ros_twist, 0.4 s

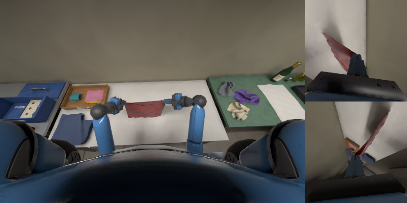R 450 -87 334, 34 75 -57, -70 -20 -68, 2. L 443 200 334, 65 -26 -72, 67 -26 69, 2. Base. Head 0 60. Camera 97 0 945, 50 0 -87, 0 -100 0

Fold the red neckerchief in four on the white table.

right_twist: {linear: {x: 0.004, y: 0.003, z: -0.049}, angular: {x: -0.06, y: -0.07, z: 0.03}}
right_gripper: {position: 0.000}
left_twist: {linear: {x: 0.006, y: 0.000, z: -0.049}, angular: {x: 0.00, y: 0.00, z: 0.00}}
left_gripper: {position: 0.000}
cmd_vel: {linear: {x: 0.000, y: 0.000}, angular: {z: 0.000}}
head: {pan: 0.00, tilt: 0.00}
